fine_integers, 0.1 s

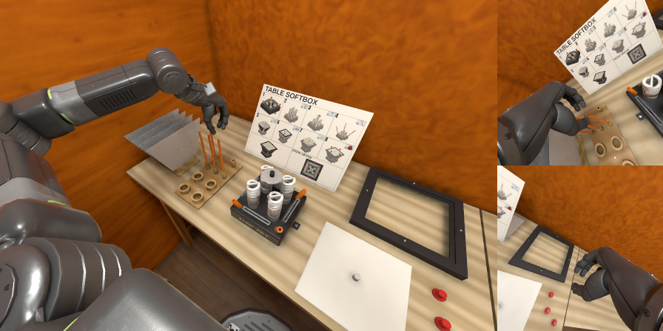R 425 -263 1141, 0 0 -100, 96 -27 0, 20, tips 15 29 124, 24 64 125, 6 64 125, -10 40 66, -21 40 59. L 465 389 1053, 0 0 -100, -100 7 0, 20, tips 15 -29 125, 23 -64 125, 6 -64 125, -10 -40 66, -21 -39 59. Base. Head 30 43. Camera 79 43 1394, 60 37 -71, 50 -86 -2
42545,-26287,114140,24999,19009,4,1980,1506,2934,12440,2369,6411,12540,635,6417,12501,-1023,4028,6582,-2134,3954,5897,46516,38880,105264,21390,-22962,-25,2021,1499,-2913,12451,2343,-6450,12530,591,-6419,12474,-956,-4038,6577,-2131,-3894,5920,0,0,0,5297,7578

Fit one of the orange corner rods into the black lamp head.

42541,-26310,114141,25007,19016,6,1984,1505,2945,12440,2373,6416,12539,637,6422,12498,-1031,4025,6562,-2169,3962,5817,46660,39609,101951,21184,-23248,-9,1970,1521,-2939,12478,2343,-6431,12525,588,-6402,12467,-964,-4043,6616,-2110,-3895,5924,6,-15,-4,5290,7580
